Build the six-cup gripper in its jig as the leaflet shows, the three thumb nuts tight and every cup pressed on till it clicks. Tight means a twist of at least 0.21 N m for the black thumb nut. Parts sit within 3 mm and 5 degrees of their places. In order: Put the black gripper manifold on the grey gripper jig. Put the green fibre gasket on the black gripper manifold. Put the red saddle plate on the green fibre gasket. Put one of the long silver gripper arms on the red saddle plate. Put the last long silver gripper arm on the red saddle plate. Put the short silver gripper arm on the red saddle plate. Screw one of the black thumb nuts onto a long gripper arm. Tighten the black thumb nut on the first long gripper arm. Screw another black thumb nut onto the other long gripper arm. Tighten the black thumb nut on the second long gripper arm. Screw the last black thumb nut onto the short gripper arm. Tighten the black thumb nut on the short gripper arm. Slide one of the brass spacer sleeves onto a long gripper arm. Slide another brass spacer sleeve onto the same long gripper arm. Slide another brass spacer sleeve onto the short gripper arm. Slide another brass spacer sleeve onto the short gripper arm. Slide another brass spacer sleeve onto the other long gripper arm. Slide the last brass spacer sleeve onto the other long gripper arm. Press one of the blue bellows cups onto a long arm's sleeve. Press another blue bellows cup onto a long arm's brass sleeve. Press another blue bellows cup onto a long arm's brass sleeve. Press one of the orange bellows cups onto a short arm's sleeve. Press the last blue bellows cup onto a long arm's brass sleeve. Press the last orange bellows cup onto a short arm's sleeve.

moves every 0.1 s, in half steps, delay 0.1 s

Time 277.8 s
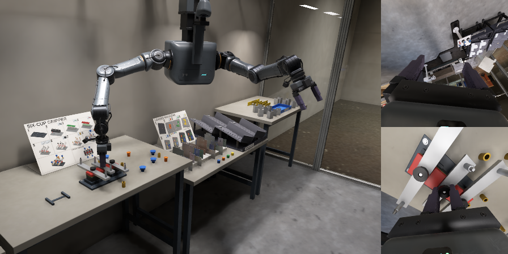C518 R390685619500600500488500599027e381571678 L649581595550583473583464542094e603561694

R496500502500604500500
R496500502498604501500
R496500502498602501500
R496500502498602501500
R496500502498602501500
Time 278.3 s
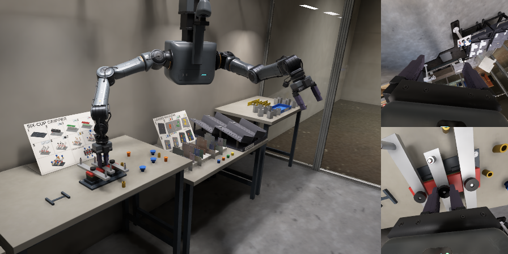C518 R389685619500600500582500557027e381574679 L649581594550583473583464542094e603561694

R496500502498602501500
R497500504498602501500
R497500504500602500500
R497500504500602500500e499500503
R497500504500604500500
